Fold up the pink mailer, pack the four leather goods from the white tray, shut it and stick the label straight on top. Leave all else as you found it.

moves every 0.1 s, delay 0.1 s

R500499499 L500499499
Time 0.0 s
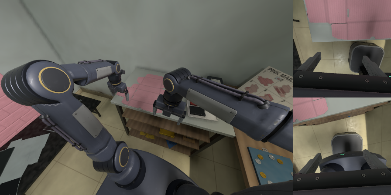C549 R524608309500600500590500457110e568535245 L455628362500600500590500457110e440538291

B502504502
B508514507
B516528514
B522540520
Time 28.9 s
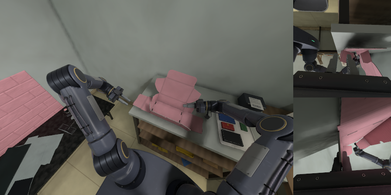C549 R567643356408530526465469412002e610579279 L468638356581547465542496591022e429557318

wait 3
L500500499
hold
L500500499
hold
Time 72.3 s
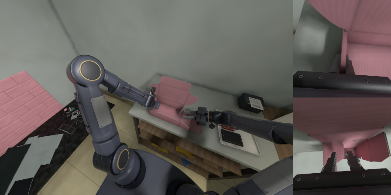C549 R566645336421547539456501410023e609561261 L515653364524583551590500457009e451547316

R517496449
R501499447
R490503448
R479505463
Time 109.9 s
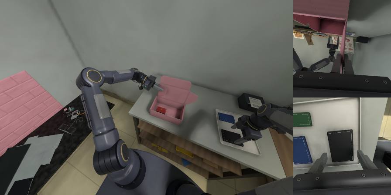C549 R628645302500600501467501405079e591543247 L530618370587527460541504591007e437570335

R501513500
R500512500
R499512499
R500511499
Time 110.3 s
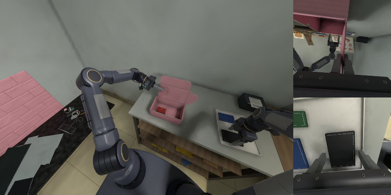C549 R629651302500600501467501405085e592544251 L530618370587527460541504591007e437570335

R500510499
hold
hold
R500499499
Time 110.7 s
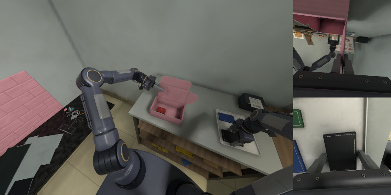C549 R629654302500600501467501405085e593546252 L530618370587527460541504591007e437570335

hold
R500500499500500500486
hold
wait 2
R499496500
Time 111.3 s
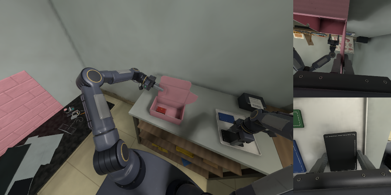C549 R629654302500600501467501405074e593546253 L530618370587527460541504591007e437570335

R498483500500498500500
R495470502500495500495
R485470507500486499500
R475478513500477499500
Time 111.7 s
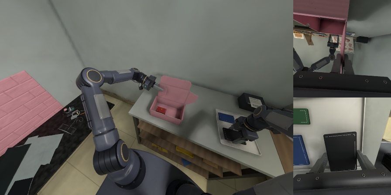C549 R627646303500600501472501404074e592544249 L530618370587527459541504591007e437570335

R469486515500473500500
R469490516500472500500
R468491516500471500500
R469492515500472500500
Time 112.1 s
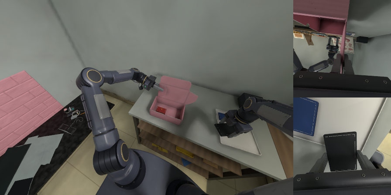C549 R614641310501600501512501401074e589541247 L530618370587527459541504591007e437570335

R469492515500472500500
R469492516500472500500
R469492516500472500500
R469492516500472500500
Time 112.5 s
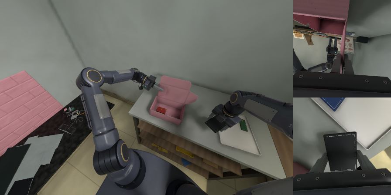C549 R601638317501600501551500414074e587541248 L530618370587527460541504591007e437570335

R469492515500472500500
R467492517500472500500
R461492519500473500500
R455493521500475500500
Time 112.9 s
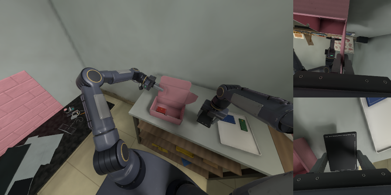C549 R588635324501600501581500442074e585541252 L530618370587527460541504591007e437570335

R451495523500482500500
R449497523500490500500
R448499522
R448500521e482509526
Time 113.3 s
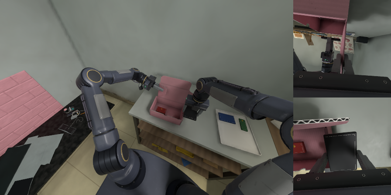C549 R567633334501600500592499462074e579543261 L530618370587527460541504591007e437570334

R447500522
R448500522
R447499522
R449502521
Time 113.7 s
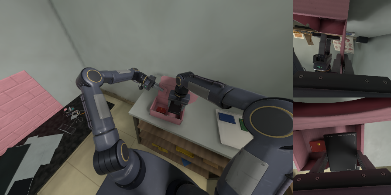C549 R544633343501600500592499462074e570547272 L530618370588527460541504591007e437570334

R457514518
R469527513
R484534507
R496533501
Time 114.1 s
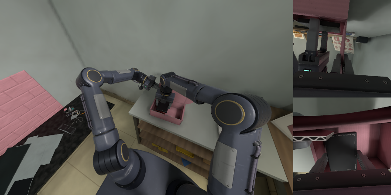C549 R528641351501600500592499462074e559554282 L530618370588527460541504591007e437570334

R501525499
R501517499
R501508499
hold
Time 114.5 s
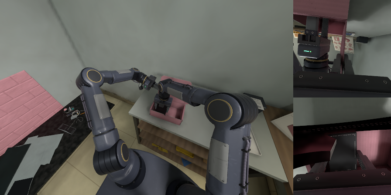C549 R528651351501600500592500462074e558557286 L530618370587527460541504591007e437570334

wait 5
R501499499
hold
hold
R500499499500500500510
hold
hold
hold
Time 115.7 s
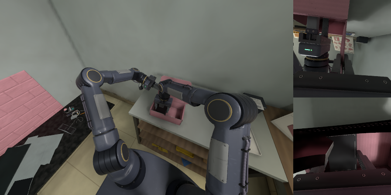C549 R528651351501600500592499462074e558558287 L530618370588527460541504591007e437570334

hold
hold
R501490498
R501474498
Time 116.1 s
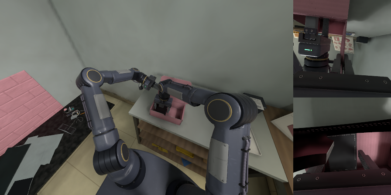C549 R528651351501600500592499462084e558557287 L530618370588527460541504591007e437570334

R505462496
R514458492
R528468487
R542482481
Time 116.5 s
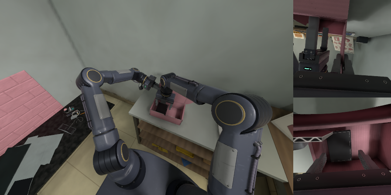C549 R529640350501600501592499462084e560553281 L530618370588527460541504591007e437570334

R550495477
R553499476
R552499476
R553498476
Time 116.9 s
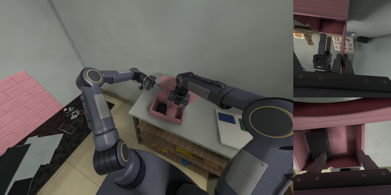C549 R550633341501600501592500462084e571546271 L530618370587527459541504591007e437570334

R554498476
R553499478500502500500
R555501482500509500500
R556503487500518500500
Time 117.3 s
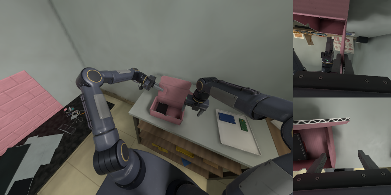C549 R572633332500600501592500461084e581543260 L530618370587526459541504591007e437570335

R555505494500525500500
R550506501500530500500
R545507505500532500500
R543507506500532500500
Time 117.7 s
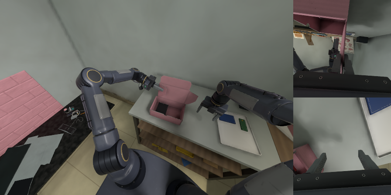C549 R595635329500600501574500433084e586544258 L530618370587527459541504591007e437570335

R544507505500533500500
R542507505501533500500
R543507505501533500500
R542507506500532500500
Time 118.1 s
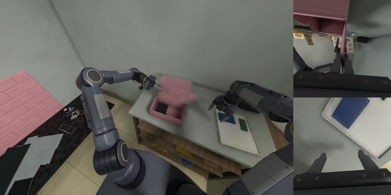C549 R613638332500600501534501406084e589548263 L530618370587527459541504591007e437570334

R542507506500532500500
R541507505500531500500
R536506504500527499500
R527504503501521499500
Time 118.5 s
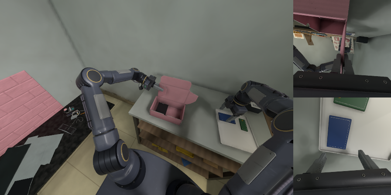C549 R631641335500600500487500401084e594556270 L530618370588526459541504591007e437570334

R516502502501512500500
hold
R502500499500501500500
R499499499
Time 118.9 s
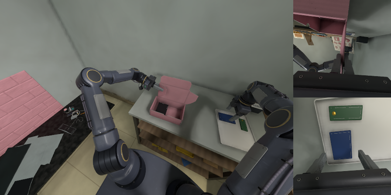C549 R639643336500600501467501406084e596560274 L529618370587527459541504591007e437570334

hold
R500503499500500500492
R501510500
R501514500
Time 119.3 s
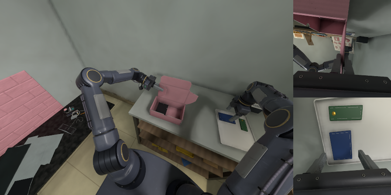C549 R639643336500600501467501406084e597560274 L530618370588527460541504591007e437570334

R501514500
R501512499
R500512499
R500511499
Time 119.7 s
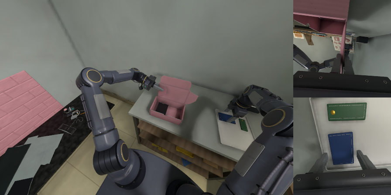C549 R639650336500600500467500406076e598562275 L529618370587526459541504591007e437570334

R500510499
R500508499
hold
R500500499500499500500
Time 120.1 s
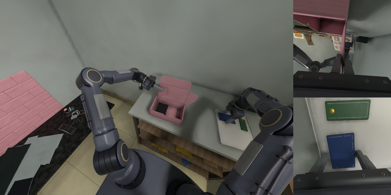C549 R639654336500600501467500406076e598564277 L529618370587527459541504591007e437570334

R500499499
hold
R500499499500500500486
R500499499e503501499
hold
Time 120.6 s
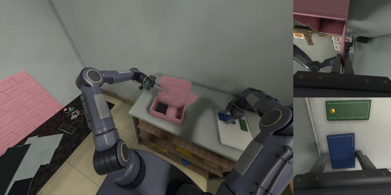C549 R639654336500600500468500405076e598564277 L529618370587527459541504591007e437570334

hold
R498491499
R497476499500499500495
R489469498501492499500
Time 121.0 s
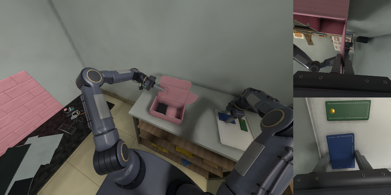C549 R639653336500600500468500405065e599564276 L529618370588526459541504591007e437570334

R477474495500482499500
R467482494500475500500
R464488494500473500500
R463491494500473500500
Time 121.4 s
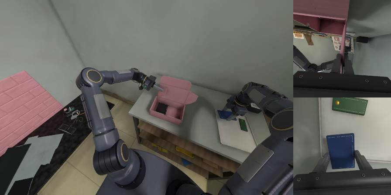C549 R631643335501600501489501401065e595556270 L530618370588526460541504591007e437570335

R463492493499473500500
R463492493499472500500
R463492494500473500500
R463492493500473500500
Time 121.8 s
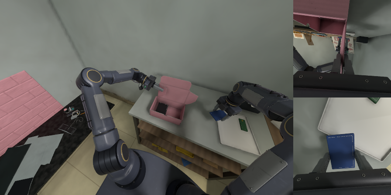C549 R617640333501600501524500403065e590549264 L530618370587527459541504591007e437570335

R463492494500472500500
R463492494500472500500
R463492494499473500500
R460492495499473500500
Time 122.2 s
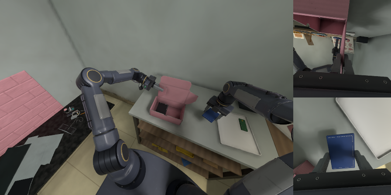C549 R600636330501600501565500424065e587545259 L530618370587526459541504591007e437570335

R457493497500473500500
R452494501500476501500
R449495507500482501500
R447497514500489500500
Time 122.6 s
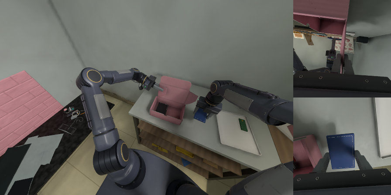C549 R582634330501600501588500453065e584543257 L530618370587527459541504591007e437570335

R447499519
R447501522500499500500
R449502523
R460513518
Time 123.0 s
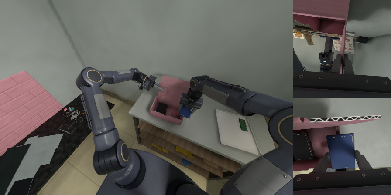C549 R560633337501600500593499462065e576545266 L530618370588526460541504591007e437570335

R477533509
R491543503
R498540500
R501529499
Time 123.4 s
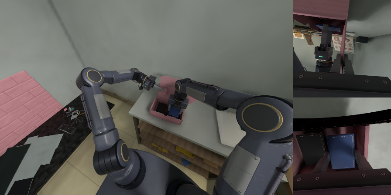C549 R548645342501600500593499462065e570550276 L530618370588526460541504591007e437570334

R501520499
R501512499
hold
hold
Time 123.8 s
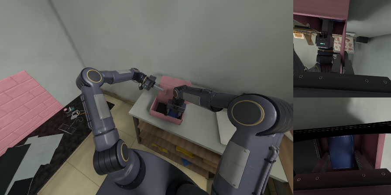C549 R548654343500600501593500462065e569553280 L530618370588527460541504591007e437570335

R500499499
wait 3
R501499499500500500510
hold
hold
R500500499
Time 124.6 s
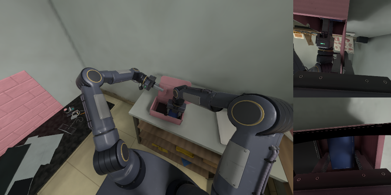C549 R548654343501600501593500462069e569553280 L530618370587527460541504591007e437570334

R500499499
R500487498
R501472498
R502458498
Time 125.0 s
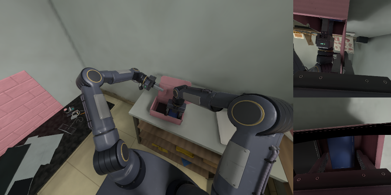C549 R548653343501600500593500462075e569552279 L530618370588527460541504591007e437570334

R505451497
R519461490
R537479482
R549493477
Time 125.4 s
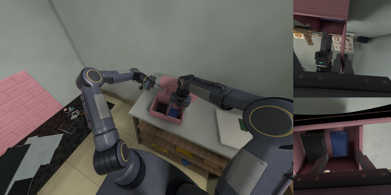C549 R551635341501600501593500462075e572546271 L530618370588527460541504591007e437570334

R552496476
R551498477
R551500479
R553502483
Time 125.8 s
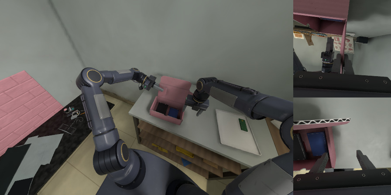C549 R572633332500600501593500462075e581543260 L530618370587527459541504591007e437570335

R554503487
R554505491
R556506493
R556506494
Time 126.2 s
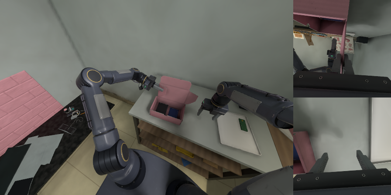C549 R594635327500600501593500462075e588544255 L530618370587527459541504591007e437570335

R554506495
R554507495
R555507495
R554506495
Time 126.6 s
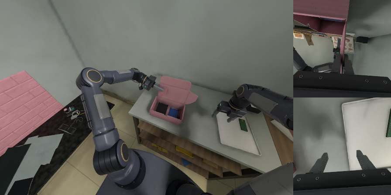C549 R618638325500600500593500462075e595548256 L530618370587527460541504591007e437570335

R556506495
R555507495
R554506495
R546505495
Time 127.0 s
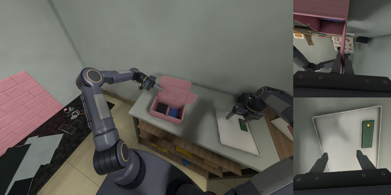C549 R638640323500600500593500462075e603555259 L529618370587527460541504591007e437570335

R536504496
R528503497
R520502498500501500500
R511501499
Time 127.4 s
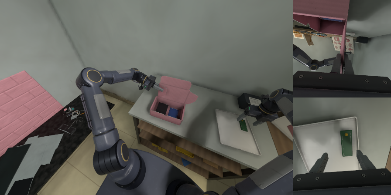C549 R658643322500600500593500462075e610563262 L529618370587527460541504591007e437570335

R504500499
hold
hold
hold
hold
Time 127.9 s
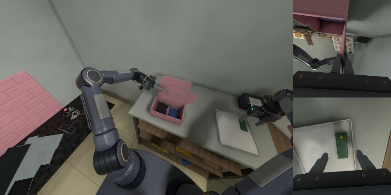C549 R661643321500600500592500461075e611565263 L529618370587527460541504591007e437570335

hold
R499499499
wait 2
R499504500501500500470
R499508500
R499510499
R500510500
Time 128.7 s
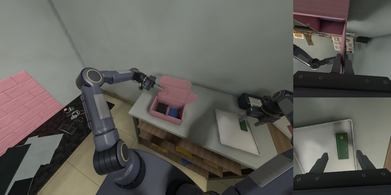C549 R660645322500600501592500461068e611565263 L529618370587527460541504591007e437570335

R500509499
R500508499
R500509499
R499511499
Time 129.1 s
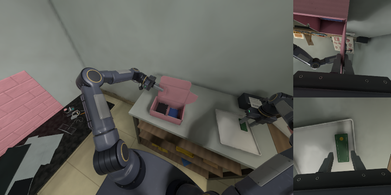C549 R660649322500600501592500461045e612566264 L529618370587527460541504591007e437570335

R499511499
R500510499
R500506499
hold
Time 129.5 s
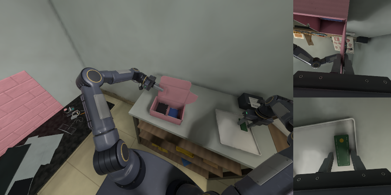C549 R660654322500600501592500461045e613568264 L529618370587527460541504591007e437570335

hold
hold
R500499500500501500487
hold
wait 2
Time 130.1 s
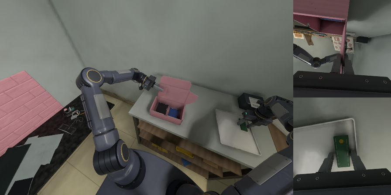C549 R661654322500600501592500461045e613568265 L529618370587527460541504591007e437570335

hold
hold
R499491499500500500495
R497477499
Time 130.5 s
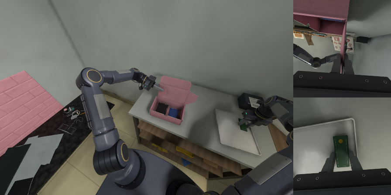C549 R661654322500600501592500461035e613568265 L529618370587527459541504591007e437570335

R487469500
R469473501
R455482503500499500500
R447487503
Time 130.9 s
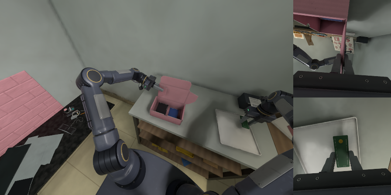C549 R655644322500600501592500461035e609562262 L529618370587527459541504591007e436570335

R447491503
R445491503
R445492503
R447492503500499500500
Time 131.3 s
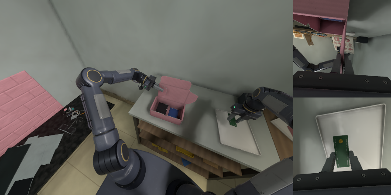C549 R632640324501600501592500461035e600552258 L530618370587527459541504591007e437570335

R446492504
R446491504
R446491503
R445491503
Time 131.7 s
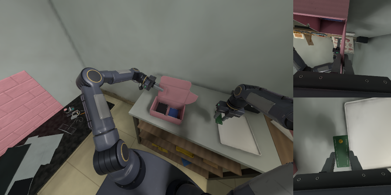C549 R610637326501600501592499462035e592546256 L530618370587527460541504591007e437570335

R446492504
R447493506
R446495510
R448497513500499501500
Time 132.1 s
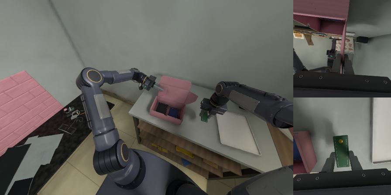C549 R587634328501600501592500462035e585543255 L530618370587527460541504591007e437570335

R448498517
R450499520500500500500
R450500521e482508526
R451501521
